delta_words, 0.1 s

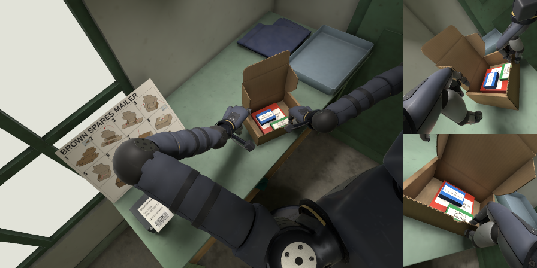R 244 864 515, -5 100 3, -22 -4 98, 0, tips 14 44 122, 16 54 126, 6 45 63, -10 43 56, -22 42 51. L 50 782 495, 18 93 31, -48 35 -80, 42, tips 15 -8 124, 15 -87 126, 6 -44 74, -10 -40 66, -22 -39 59. Camera 1712, -12 86 50, 99 14 0

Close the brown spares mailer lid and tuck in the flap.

R right 4 down 17 near 1 tipnear 1 tipright 1 open 1t507536476i510456469m500500500r500500500l500500501 L left 1 down 2 away 2 tipaway 0 close 1t500500500i501501500m500500500r500500500l500500500
